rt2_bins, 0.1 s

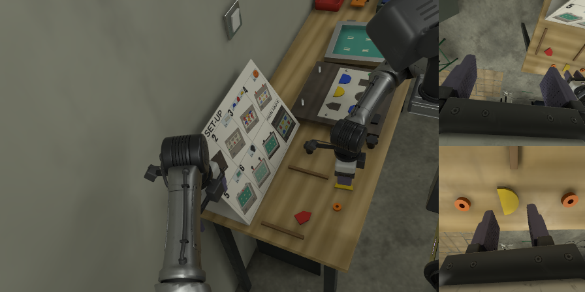R 323 -204 58, 0 0 -100, 16 -99 0, 43. L 521 160 341, 0 0 -100, 0 -100 0, 94. Base. Camera 169 467 1041, 43 -49 -75, -87 -46 -20

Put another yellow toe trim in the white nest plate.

0 128 128 128 128 128 128 139 128 128 128 128 128 128 0 128 128 128
